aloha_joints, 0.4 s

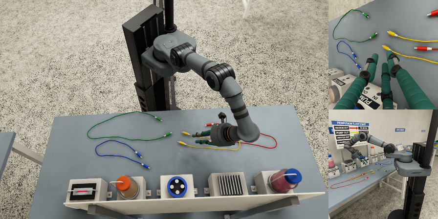R joints 15 4 59 66 -55 106 -37, 484 -249 134, -60 -18 -78, 5 96 -27, 24. Torso joints 935. Base. Camera 668 -635 1122, -37 35 -86, 74 67 -5
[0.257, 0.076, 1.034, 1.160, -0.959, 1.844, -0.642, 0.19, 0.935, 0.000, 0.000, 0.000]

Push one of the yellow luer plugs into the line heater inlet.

[0.260, 0.077, 1.259, 1.080, -1.009, 1.760, -0.500, 0.18, 0.935, 0.000, 0.000, 0.000]
